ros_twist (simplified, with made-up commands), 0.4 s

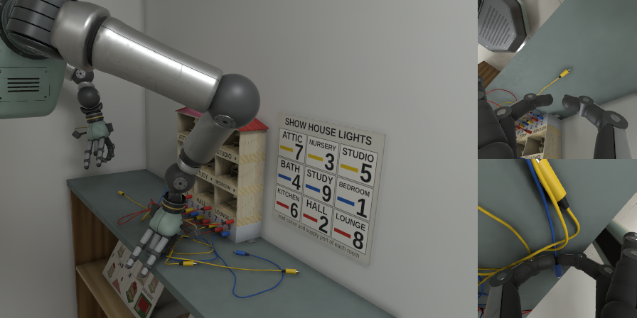R 343 -134 1, -13 22 -97, -91 -41 4, 3, tips 0 -12 128, 23 96 135, 0 8 130, -23 95 136. L 427 388 130, 16 -21 -96, 75 66 -1, 12, tips 0 16 129, 23 -102 129, 0 -14 131, -23 -103 129. Base. Camera -169 -1054 542, 62 74 -25, 77 -63 4

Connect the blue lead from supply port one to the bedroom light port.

right_twist: {linear: {x: -0.001, y: -0.001, z: 0.037}, angular: {x: 0.00, y: 0.00, z: 0.00}}
right_gripper: {position: 0.000}
right_thumb: {thumb_x: 0.000, thumb_y: 0.000, thumb_z: 0.000}
right_index: {index_x: 0.000, index_y: 0.000, index_z: -0.001}
right_middle: {middle_x: 0.000, middle_y: 0.003, middle_z: 0.003}
right_ring: {ring_x: 0.000, ring_y: 0.001, ring_z: -0.001}
left_twist: {linear: {x: 0.000, y: 0.000, z: 0.000}, angular: {x: 0.00, y: 0.00, z: 0.00}}
left_gripper: {position: 0.012}
left_thumb: {thumb_x: 0.000, thumb_y: 0.000, thumb_z: 0.000}
left_index: {index_x: 0.000, index_y: 0.000, index_z: 0.000}
left_middle: {middle_x: 0.000, middle_y: 0.000, middle_z: 0.000}
left_ring: {ring_x: 0.000, ring_y: 0.000, ring_z: 0.000}
cmd_vel: {linear: {x: 0.000, y: 0.000}, angular: {z: 0.000}}
